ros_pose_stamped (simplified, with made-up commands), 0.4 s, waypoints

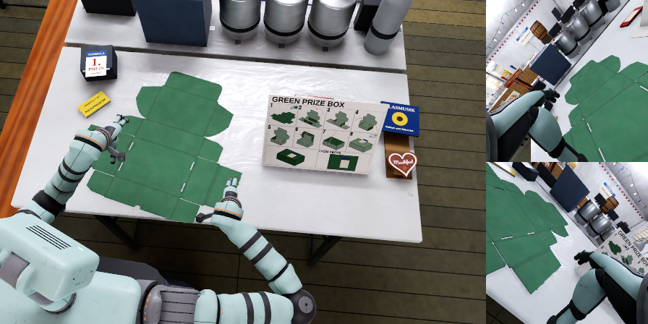R 407 -297 901, -1 0 -100, 100 0 -1, 81, tips 12 -31 89, 18 110 90, 3 110 91. L 518 60 984, 0 0 -100, -100 0 0, 81, tips 13 31 89, 18 -110 90, 3 -111 91. Base. Camera 19 -377 2111, 40 4 -91, 15 -99 2
right_pose: {position: {x: 0.4068, y: -0.2966, z: 0.9014}, orientation: {x: -0.708, y: -0.707, z: 0.002, w: 0.002}}
right_gripper: {position: 0.0806}
right_thumb: {thumb_x: 0.0124, thumb_y: -0.0308, thumb_z: 0.0892}
right_index: {index_x: 0.0179, index_y: 0.1098, index_z: 0.0898}
right_middle: {middle_x: 0.0032, middle_y: 0.1103, middle_z: 0.0907}
left_pose: {position: {x: 0.5181, y: 0.0595, z: 0.9837}, orientation: {x: -0.708, y: 0.707, z: 0.001, w: 0.001}}
left_gripper: {position: 0.0806}
left_thumb: {thumb_x: 0.0125, thumb_y: 0.0313, thumb_z: 0.0887}
left_index: {index_x: 0.0179, index_y: -0.1102, index_z: 0.0897}
left_middle: {middle_x: 0.0033, middle_y: -0.1105, middle_z: 0.0911}
base: {forward: 0.0000, left: 0.0000, turn_left: 0.000}

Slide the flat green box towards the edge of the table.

right_pose: {position: {x: 0.4644, y: -0.2714, z: 0.8553}, orientation: {x: -0.722, y: -0.692, z: 0.017, w: 0.015}}
right_thumb: {thumb_x: 0.0123, thumb_y: -0.0311, thumb_z: 0.0889}
right_index: {index_x: 0.0179, index_y: 0.1099, index_z: 0.0897}
right_middle: {middle_x: 0.0033, middle_y: 0.1102, middle_z: 0.0911}
left_pose: {position: {x: 0.5759, y: 0.1519, z: 0.8945}, orientation: {x: -0.541, y: 0.840, z: 0.020, w: -0.009}}
left_thumb: {thumb_x: 0.0126, thumb_y: 0.0310, thumb_z: 0.0883}
left_index: {index_x: 0.0178, index_y: -0.1100, index_z: 0.0897}
left_middle: {middle_x: 0.0033, middle_y: -0.1102, middle_z: 0.0910}
base: {forward: 0.0000, left: -0.0001, turn_left: 0.000}
